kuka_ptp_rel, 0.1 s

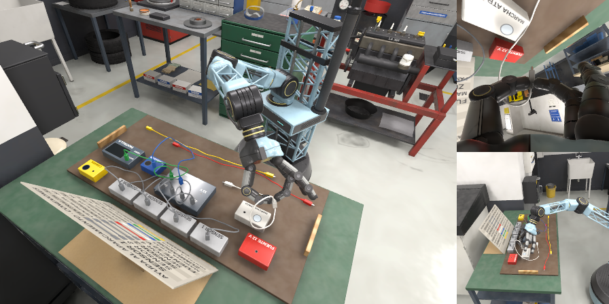R joints 1 65 92 68 -56 56 -84, 732 644 154, 9 72 -69, -89 38 27, 5, tips 0 -17 158, 30 94 176, 0 11 160, -30 94 177. Torso joints 241. Base. Camera 1082 889 704, -44 -58 -68, -83 56 5

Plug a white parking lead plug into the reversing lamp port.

PTP_REL {A1 1.76, A2 0.79, A3 0.31, A4 1.53, A5 -0.70, A6 -0.44, A7 -4.34}
GRIP(0.0)
